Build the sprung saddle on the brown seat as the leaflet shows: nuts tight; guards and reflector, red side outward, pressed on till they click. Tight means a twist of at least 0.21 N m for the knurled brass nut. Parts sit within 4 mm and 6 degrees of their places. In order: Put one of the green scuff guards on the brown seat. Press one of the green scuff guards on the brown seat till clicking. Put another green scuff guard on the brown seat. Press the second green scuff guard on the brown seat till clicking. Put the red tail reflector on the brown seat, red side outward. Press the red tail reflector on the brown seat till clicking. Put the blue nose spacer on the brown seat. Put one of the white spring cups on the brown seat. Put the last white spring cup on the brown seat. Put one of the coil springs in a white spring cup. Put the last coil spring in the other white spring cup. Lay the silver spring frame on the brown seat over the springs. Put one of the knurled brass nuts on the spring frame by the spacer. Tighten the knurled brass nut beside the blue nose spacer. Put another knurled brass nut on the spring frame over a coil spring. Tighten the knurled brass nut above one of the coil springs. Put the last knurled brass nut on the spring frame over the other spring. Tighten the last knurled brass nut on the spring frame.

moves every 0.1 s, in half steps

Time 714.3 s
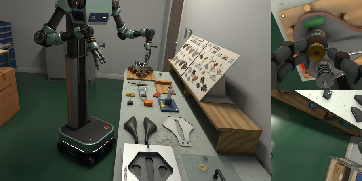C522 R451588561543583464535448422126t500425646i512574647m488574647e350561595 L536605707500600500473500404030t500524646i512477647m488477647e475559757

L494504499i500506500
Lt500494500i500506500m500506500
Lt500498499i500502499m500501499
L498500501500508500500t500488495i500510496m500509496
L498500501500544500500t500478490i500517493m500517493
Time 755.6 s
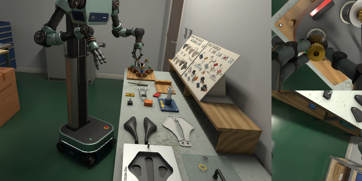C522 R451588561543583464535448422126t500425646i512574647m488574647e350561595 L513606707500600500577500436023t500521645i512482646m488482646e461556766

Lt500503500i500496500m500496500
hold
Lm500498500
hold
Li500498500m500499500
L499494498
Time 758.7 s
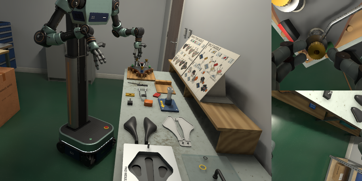C522 R451588561543583464535448422126t500425646i512574647m488574647e350561595 L513605707501600500456500410031t500525646i512477646m488477646e461556767

L500498500500386500500
L500498500500386500500
L498498501499386498500
L498498501500422500500
L497500499500468500500
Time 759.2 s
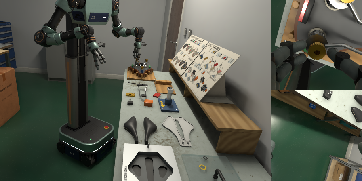C522 R451588561543583464535448422126t500425646i512574647m488574647e350561595 L513604707500600500540500408031t500525645i512477646m488477646e461556767

hold
hold
L500502500t500497500i500502500m500502500
L500506500t500495500i500504500m500504500
Lt500495500
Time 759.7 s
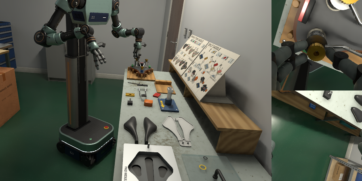C522 R451588561543583464535448422126t500425646i512574647m488574647e350561595 L513606707500600500541500409026t500522646i512479646m488479646e460557766

Lt500495500i500504500m500504500
Lt500501500i500504500m500504500
L498500501500508500500i500504500m500504500
L498500501500548500500t500497499i500501500m500501500
L500500500500590500500t500490497i500503499m500503499
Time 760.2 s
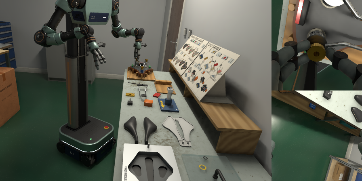C522 R451588561543583464535448422126t500425646i512574647m488574647e350561595 L513606707500600500519500402022t500521646i512482647m488482647e460557766

L500498500500610500500t500485495i500506497m500506497
L500498500500616500500t500485495i500508497m500508497
L498498501502618499500i500508497m500509497
L498498501502616499500t500488495i500509497m500510497
L498498501500616500500
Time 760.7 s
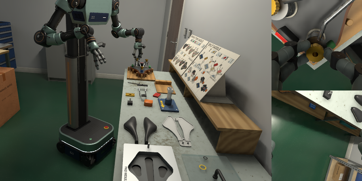C522 R451588561543583464535448422126t500425646i512574647m488574647e350561595 L513606707501600500423501436019t500518645i512483646m488482646e460557765

L500498500500614500500
L500498500500616500500
L500498500500616500500
L502498499500616500500
L502498499500618500500
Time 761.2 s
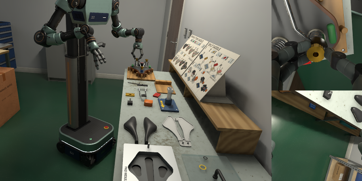C522 R451588561543583464535448422126t500425646i512574647m488574647e350561595 L513606707500600500407500536019t500519645i512483646m488482646e460557766

L501498497500614500500
L501498497502616499500
L501498497500616500500
L501498497500618500500
L501498497500618500500
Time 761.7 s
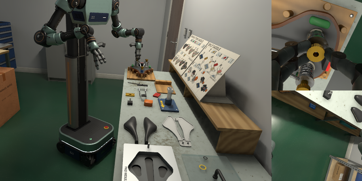C522 R451588561543583464535448422126t500425646i512574647m488574647e350561595 L513606707500600500475500597019t500519645i512483646m488483646e460557766

L501498497500618500500
L499498498500616500500
L499498498500616500500
L498498497502618499500
L498498497502616499500
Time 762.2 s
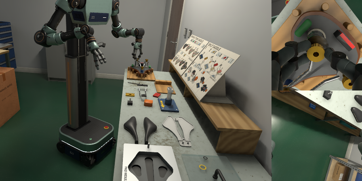C522 R451588561543583464535448422126t500425646i512574647m488574647e350561595 L513606707501600500580499560019t500519645i512483646m488483646e460557766

L498498497500618500500
L499498498501618502500
L497498499501616502500
L497498499500618500500
L497498499500616500500
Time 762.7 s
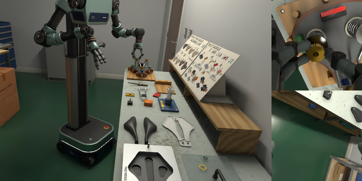C522 R451588561543583464535448422126t500425646i512574647m488574647e350561595 L513606707500600500591500458019t500519645i512483646m488483646e460557765

L497498499500584500500
L497498502500536500500
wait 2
Lt500488496i500506498m500508497
Lt500495498i500503499m500503499
Lt500501500i500499500m500499500
Lt500502500i500498500m500498500
L497498499t500502500i500497500m500497500
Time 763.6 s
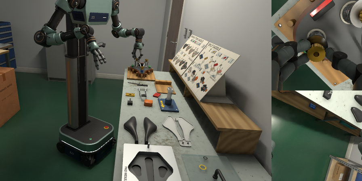C522 R451588561543583464535448422126t500425646i512574647m488574647e350561595 L513606707500600500577500436022t500521645i512482646m488481646e460557766

Lt500503500i500496500m500496500
Li500497500m500497500
Li500498500
Li500498500m500499500
L500494500m500499500
L498492501
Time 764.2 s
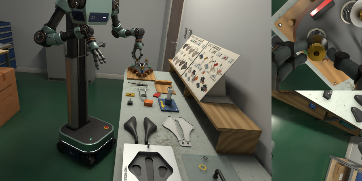C522 R451588561543583464535448422126t500425646i512574647m488574647e350561595 L513606707500600500577500436030t500524646i512478646m488478646e460557766

L498492501500468500500i500499501
L498496501500422500500
L500498500500396500500
L497498499499388498500
L497498499499386498500
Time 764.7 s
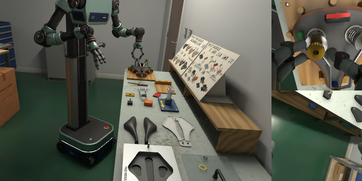C522 R451588561543583464535448422126t500425646i512574647m488574647e350561595 L513605707501600500600499499030t500524646i512477647m488477646e461557766

L498498501500388500500
L500498500500384500500
L500500500500388500500
L498500501500388500500
L498498501499386498500
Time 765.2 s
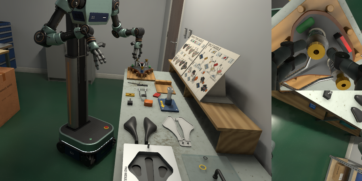C522 R451588561543583464535448422126t500425646i512574647m488574647e350561595 L513605707500600501552499585030t500524646i512477647m488477646e461557765

L498498501499386498500
L498498501499388498500
L498498501498388501500
L497498499498386501500
L499500498500386500500
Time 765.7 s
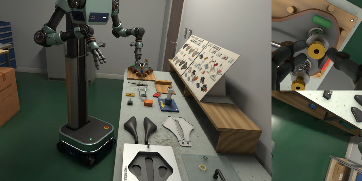C522 R451588561543583464535448422126t500425646i512574647m488574647e350561595 L513605707500600500453500588030t500524646i512477647m488477646e461556766

L499498498499386498500
L498498501499386498500
L498498501500386500500
L498500501500386500500
L498498501499386498500
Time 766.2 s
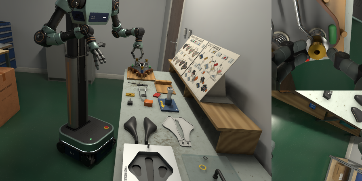C522 R451588561543583464535448422126t500425646i512574647m488574647e350561595 L513605707500600501400500503030t500524646i512477647m488477646e461557765

L498498501499388498500
L498498501499386498500
L497500499498384501500
L497498499498386501500
L500498500500422500500
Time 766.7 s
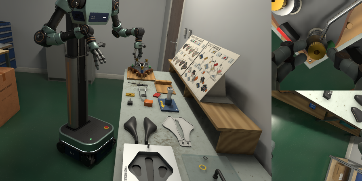C522 R451588561543583464535448422126t500425646i512574647m488574647e350561595 L513605707500600500447500415030t500524646i512477647m488477646e461556766

L500498500500464500500
hold
hold
L497504499t500498500i500502500m500501500
L496508498t500495500i500506500m500504500
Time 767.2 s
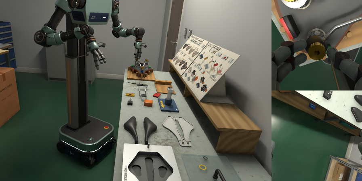C522 R451588561543583464535448422126t500425646i512574647m488574647e350561595 L513605707500600500461500408030t500524645i512477647m488477646e461557766

Lt500495500
Lt500495500i500506500m500504500
Lt500500499i500501500m500504501
L498500501502508499500t500498499i500502499m500501500
L498500501502546499500t500488495i500510496m500507497
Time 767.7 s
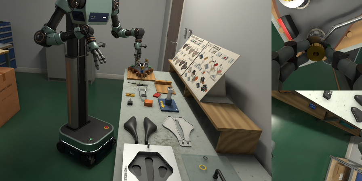C522 R451588561543583464535448422126t500425646i512574647m488574647e350561595 L513606707500600501459501409023t500521645i512481647m488481647e460558764

L499500498500586500500t500478491i500517493m500514494
L500498500500606500500i500516494
L500498500500610500500
L500498500500610500500t500478490i500517493m500515494
L500498500500610500500t500480491i500516494
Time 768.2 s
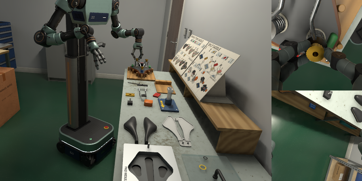C522 R451588561543583464535448422126t500425646i512574647m488574647e350561595 L513606707501600501403501476018t500518645i512483646m488482646e459558764

L502498499500612500500t500477490i500518493m500517494
L501498497500612500500t500475488i500520492m500518493
L501498497500614500500t500473487i500521491m500519492
L501498497500612500500
L501498497500610500500
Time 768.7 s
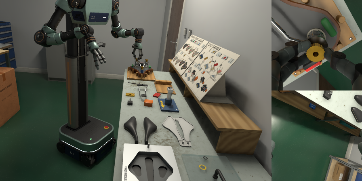C522 R451588561543583464535448422126t500425646i512574647m488574647e350561595 L513606707501600500429500571018t500518645i512484646m488483646e459558765

L499498496500610500500
L499498496500612500500
L499498496501610502500
L499498496501612502500
L498498497500604500500
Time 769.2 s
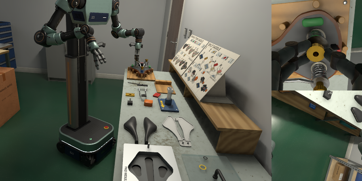C522 R451588561543583464535448422126t500425646i512574647m488574647e350561595 L513606707500600501522499597018t500518645i512484646m488483646e460558764

L498498497500568500500
hold
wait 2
Lt500486495i500511497m500509497
Lt500501500i500501500m500501500
Lt500501500i500499500m500499500
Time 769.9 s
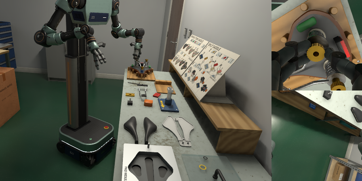C522 R451588561543583464535448422126t500425646i512574647m488574647e350561595 L513606707500600501550499587019t500519645i512483647m488483646e460558764

Lt500502500i500497500m500497500
Lt500502500i500496500m500496500
Lt500501499
Lt500501499
hold
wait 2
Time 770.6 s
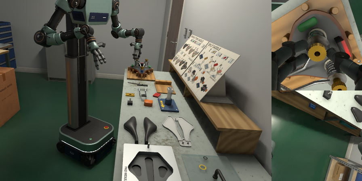C522 R451588561543583464535448422126t500425646i512574647m488574647e350561595 L513606706500600501550499587028t500523645i512479647m488479646e459558764

L498498504t500497501i500505500m500503501
L498496504
Lt500496501i500505500m500504501
L498498501t500495500i500505500m500505500
Lt500499500i500501500m500501500
Lt500489496i500508497m500508497
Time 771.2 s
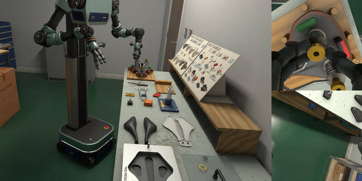C522 R451588561543583464535448422126t500425646i512574647m488574647e350561595 L513606707500600501550499587021t500521646i512483647m488482647e460557765

Lt500479490i500516493m500516493
L498498501500506500500t500471485i500522490m500522490
L498498501500534500500t500473486
L498498501500564500500i500522490
L498498501500578500500
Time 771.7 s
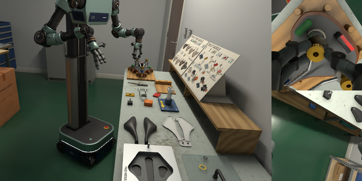C522 R451588561543583464535448422126t500425646i512574647m488574647e350561595 L513606707500600500574500567017t500518645i512484646m488484646e460557765

L498496501500576500500
L497496499500548500500
L497498499499520498500
hold
hold
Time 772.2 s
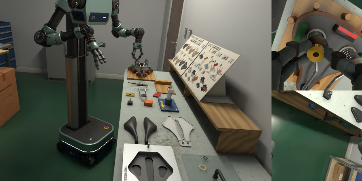C522 R451588561543583464535448422126t500425646i512574647m488574647e350561595 L513606707501600500590500544017t500518645i512485646m488484646e460557766

L497496499502522499500
L497496499502540499500
L497498499500532500500
hold
L497496499500506500500
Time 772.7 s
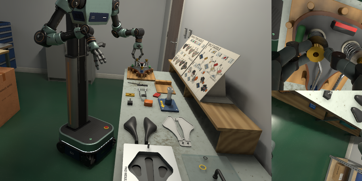C522 R451588561543583464535448422126t500425646i512574647m488574647e350561595 L513606707501600500596499526017t500518645i512485646m488484646e460557766

hold
hold
L496496501500524500500
L496496501500542500500
L497498499500534500500
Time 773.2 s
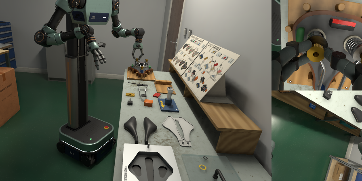C522 R451588561543583464535448422126t500425646i512574647m488574647e350561595 L513606707500600500600500509017t500518645i512485646m488484646e460557766

hold
hold
hold
L495498503502522499500
L495496503502540499500
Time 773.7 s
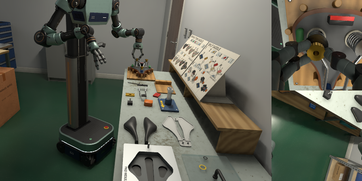C522 R451588561543583464535448422126t500425646i512574647m488574647e350561595 L513606707501600500600499496017t500518645i512483646m488486646e460557766

L497496502500532500500
Li500524490m500517493
hold
hold
L497498502500522500500
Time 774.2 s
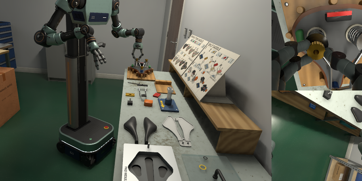C522 R451588561543583464535448422126t500425646i512574647m488574647e350561595 L513606707500600500599500488017t500518645i512483647m488487646e460557766

L497498502500540500500
L497498502502532499500
L498498504502514499500i500527488m500513494
hold
hold
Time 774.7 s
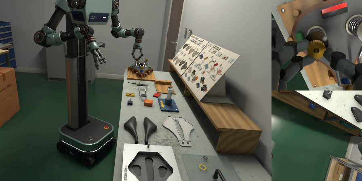C522 R451588561543583464535448422126t500425646i512574647m488574647e350561595 L513606706500600500595500468015t500518645i512482647m488490645e459558765

Lt500480491i500521491m500508496
Lt500493498i500508498m500503499
Lt500501500i500499500m500499500
Lt500502500i500498500m500498500
Lt500503500i500497500m500497500
Lt500503500i500497500m500497500
Lt500506500i500496500m500489500
L499498503m500488500
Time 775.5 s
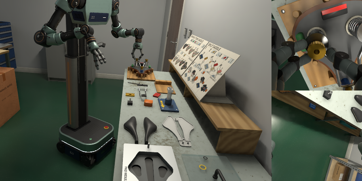C522 R451588561543583464535448422126t500425646i512574647m488574647e350561595 L513606707501600500595500468027t500524645i512477647m488483646e460557765

Lt500502500i500498499
Lm500497500
hold
hold
L498476501t500509500i500491500m500491500
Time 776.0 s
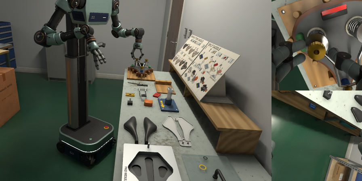C522 R451588561543583464535448422126t500425646i512574647m488574647e350561595 L513606707500600500595500468035t500526645i512475646m488475646e460557766

L500452500499498498500t500518500i500482500m500482500
L515434497498490494500
L533428495497478488500m500490500
L555436492494464480500
L571452490490454475500
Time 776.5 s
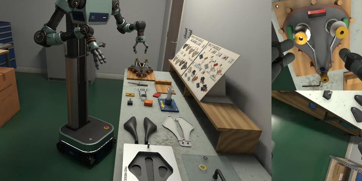C522 R451588561543583464535448422126t500425646i512574647m488574647e350561595 L522590706512599498599488488069t500544645i512458646m488458646e473547773

L577462489486450473500
L577464489484450472500
L577462489482450471500
L574464488481452472500
L561470490481462476500
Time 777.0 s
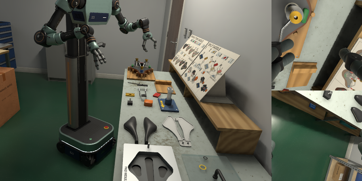C522 R451588561543583464535448422126t500425646i512574647m488574647e350561595 L543580703537593494588467534069t500544645i512457646m488458646e479546770

L543478492486472483500
L522488497492484491500
L504494499
L498498501
hold
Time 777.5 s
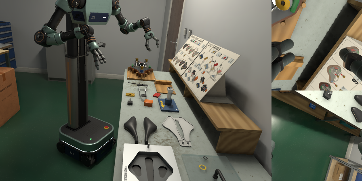C522 R451588561543583464535448422126t500425646i512574647m488574647e350561595 L548578702543590494582464545069t500544645i512457646m488458646e480547769

hold
hold
hold
hold
hold
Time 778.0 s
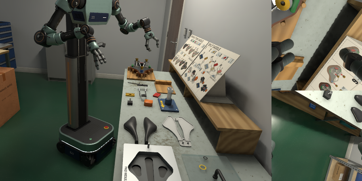C522 R451588561543583464535448422126t500425646i512574647m488574647e350561595 L548578702543590494582464544069t500544645i512457646m488458646e480547769

done
